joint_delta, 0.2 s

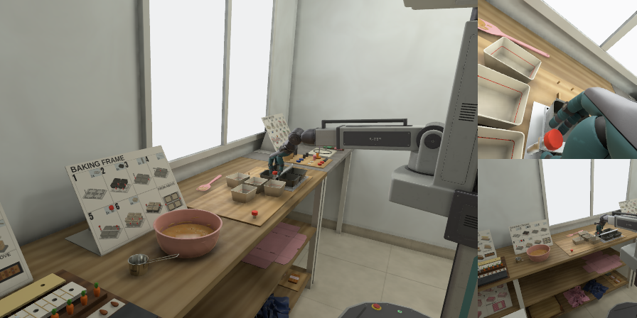R joints -10 83 79 -14 -49 24, 704 92 92, -2 -1 -100, 99 -14 -2, 32, tips 15 24 122, 24 71 123, 6 71 123, -9 31 74, -18 31 66. Torso joints 686. Base. Camera -222 1418 570, 64 -72 -25, -74 -67 4

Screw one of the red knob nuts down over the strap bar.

R553500503753514077501t500500500i500500500m500500500r500500502l500501503 B500500500
